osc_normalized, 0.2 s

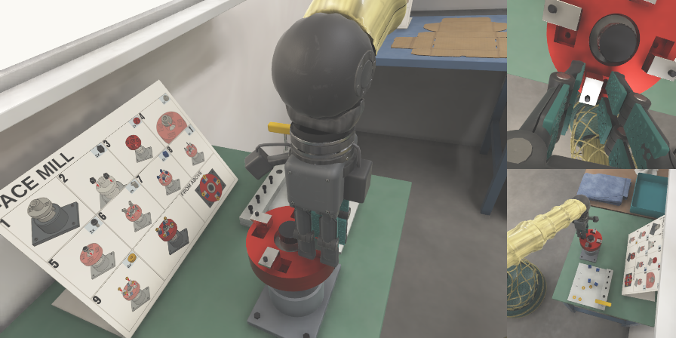R 695 153 179, 0 0 -100, -20 -98 0, 26. Base. Camera 658 434 522, 30 -73 -61, -95 -28 -14

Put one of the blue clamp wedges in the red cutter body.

[0.032, -0.048, 0.216, 0.001, 0.001, 0.153, 0.54, 0.000, 0.000, 0.000]
